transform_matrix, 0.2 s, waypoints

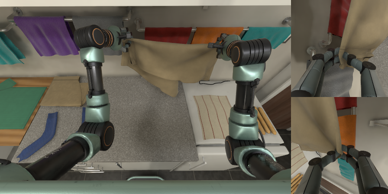R 648 -330 571, 87 -15 -47, 46 -8 88, 0, tips 0 -6 144, 12 7 146, -12 6 147. L 701 76 572, 78 -41 -47, -53 -6 -84, 1, tips 0 15 144, 12 -3 147, -12 -3 146. Base. Head 0 54. Camera 128 -1 909, 58 0 -81, 0 -100 0
right matrix: 0.167 0.462 0.871 0.648 0.986 -0.080 -0.147 -0.330 0.002 0.883 -0.469 0.571; gripper: 0.000; thumb: 0.000 -0.006 0.144; index: 0.012 0.007 0.146; middle: -0.012 0.006 0.147
left matrix: -0.319 -0.535 0.783 0.701 -0.909 -0.063 -0.413 0.076 0.270 -0.843 -0.466 0.572; gripper: 0.001; thumb: 0.000 0.015 0.144; index: 0.012 -0.003 0.147; middle: -0.012 -0.003 0.146
base: 0.000 0.000 0.000
head: -0.002 0.949

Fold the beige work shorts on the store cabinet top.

right matrix: 0.169 0.466 0.868 0.647 0.986 -0.081 -0.148 -0.330 0.001 0.881 -0.473 0.570; thumb: 0.000 0.022 0.125; index: 0.012 -0.013 0.135; middle: -0.012 -0.019 0.133
left matrix: -0.316 -0.547 0.775 0.701 -0.910 -0.058 -0.411 0.076 0.269 -0.835 -0.479 0.572; gripper: 0.000; thumb: 0.000 -0.012 0.129; index: 0.012 0.021 0.133; middle: -0.012 0.019 0.132
base: 0.000 0.000 -0.001
head: -0.005 0.948
